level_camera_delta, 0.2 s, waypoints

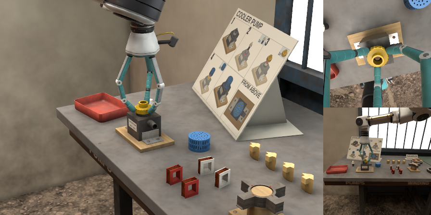R -48 519 1302, 0 100 0, -25 0 -97, 38, tips 0 -25 197, 22 14 199, -22 14 199. Camera 609, 0 37 93, 100 0 0

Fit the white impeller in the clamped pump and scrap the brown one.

R510470510500500500509t500540484i446467468m554469469
